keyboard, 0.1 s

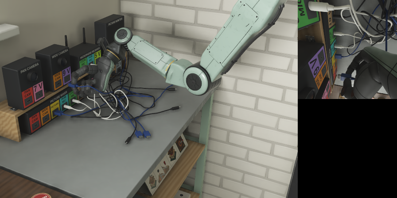R -261 569 1182, -83 9 -55, 14 99 -5, 0, tips 21 42 129, 25 66 132, 8 54 76, -14 52 67. Base. Camera 707, 1 46 89, 100 -2 0

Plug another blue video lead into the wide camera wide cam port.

> a5 f3 w3
